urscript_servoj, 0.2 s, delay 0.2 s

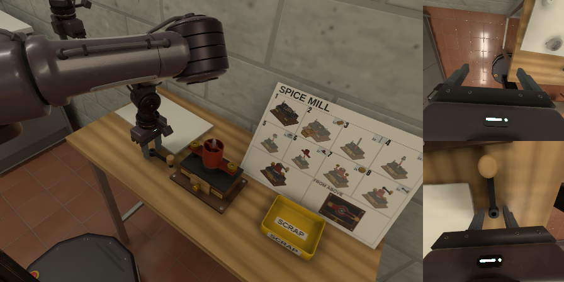R joints 92 30 -124 105 -57 -6 73, 411 -127 15, 0 0 -100, -100 0 0, 42. L joints 124 53 -125 110 -77 16 142, 456 272 213, 0 0 -100, 0 -100 0, 110. Torso joints 815. Base. Camera 41 -599 625, 61 39 -69, 59 -80 7
servoj([1.6099, 0.5181, -2.1654, 1.8253, -0.9995, -0.1029, 1.2669]) # right
rq_move(158) # right
servoj([2.1634, 0.9292, -2.1868, 1.9191, -1.3369, 0.2774, 2.4866]) # left
rq_move(0) # left
set_torso([0.815])
set_base([0.000, 0.000, 0.0000])

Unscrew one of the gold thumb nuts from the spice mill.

servoj([1.6384, 0.5952, -2.0717, 1.8958, -1.1118, -0.0991, 1.6722]) # right
rq_move(174) # right
servoj([2.1690, 0.9289, -2.1887, 1.9208, -1.3380, 0.2807, 2.4875]) # left
set_torso([0.814])
set_base([0.000, 0.000, 0.0001])
